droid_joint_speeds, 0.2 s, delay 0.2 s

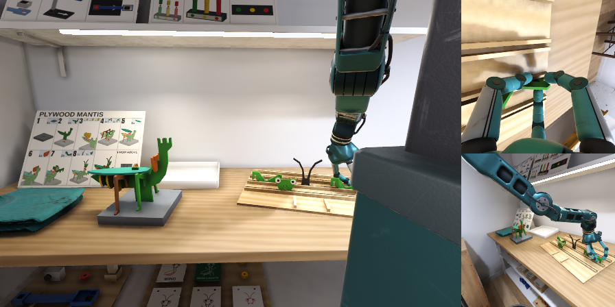R joints 38 39 38 12 -60 97, 473 -371 801, -20 -45 -87, -76 -48 43, 25, tips 0 -21 152, 18 11 152, -18 10 153. Torso joints 735. Base. Camera -142 180 1073, 95 -18 -24, -19 -98 0

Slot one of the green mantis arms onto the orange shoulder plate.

[0.00, 0.00, 0.00, 0.00, 0.00, 0.00, 0.94, 0.000, 0.017, 0.000, -0.014, -0.008, 0.000, 0.018, -0.011, -0.004, 0.000, 0.000, 0.000, 0.00]
